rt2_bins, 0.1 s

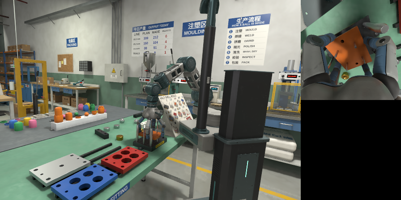R 105 394 869, 1 0 -100, 51 86 1, 119, tips 0 -71 158, 58 0 158, 0 68 158, -59 0 158. Base. Camera -813 650 1207, 96 -26 -15, -25 -97 5

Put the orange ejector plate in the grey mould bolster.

0 128 128 124 128 128 128 89 128 128 128 128 128 128 128 128 128 128 128 128 128 128 128
